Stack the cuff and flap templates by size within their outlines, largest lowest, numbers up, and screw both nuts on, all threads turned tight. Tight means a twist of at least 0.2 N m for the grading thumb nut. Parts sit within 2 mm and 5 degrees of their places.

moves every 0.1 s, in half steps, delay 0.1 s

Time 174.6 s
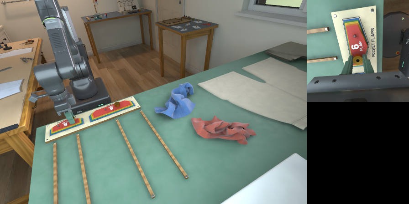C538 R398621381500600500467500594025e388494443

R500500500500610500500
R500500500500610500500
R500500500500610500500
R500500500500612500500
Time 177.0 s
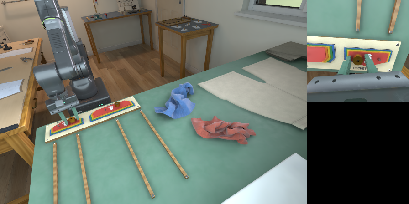C538 R398622381500600500419500442036e388494442

hold
hold
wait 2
R500500500500456500500
R500500500500412500500
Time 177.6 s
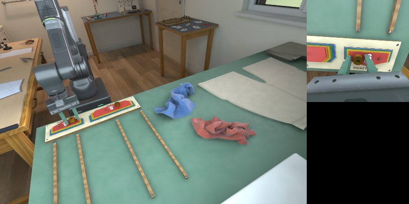C538 R398622381500600500419500441036e388494442

R500500502500396500500
R500498502500396500500
R500498500500394500500
R498500500500394500500
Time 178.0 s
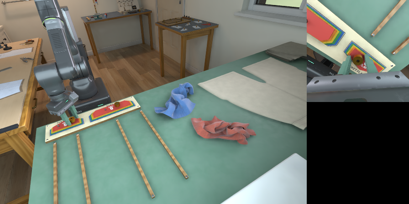C538 R398622381500600500477500403036e388494442

R498500502500396500500
R500498502500396500500
R500498500500394500500
R500500500500394500500
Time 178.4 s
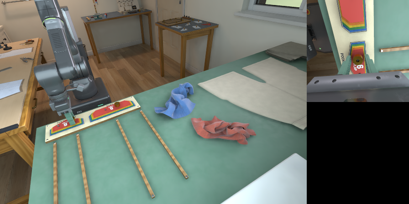C538 R398622381500600500552500415036e388494442

R500500502500396500500
R500498502500396500500
R500498500500394500500
R498500500500394500500
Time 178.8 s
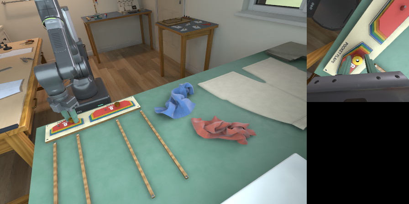C538 R398621381500600499597500477036e388494443

R498500502500396500500
R500500502500396500500
R500498500500394500500
R500498500500394502500
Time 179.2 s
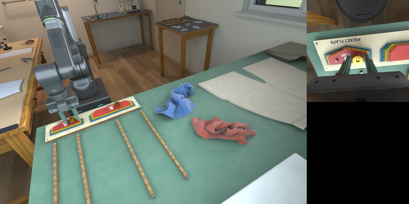C538 R398622381500600499585500552036e388494443

R500498502500396502500
R500500502500396500500
R500500500500394500500
R500500500500394500500
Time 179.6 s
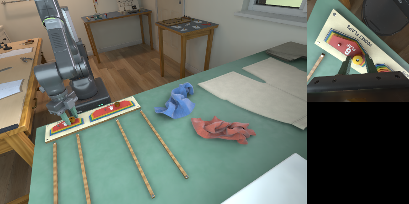C538 R398621381500600500523500597036e388494443

R500498500500396500500
R498498500500396500500
R498500502500394500500
R500500502500394500500
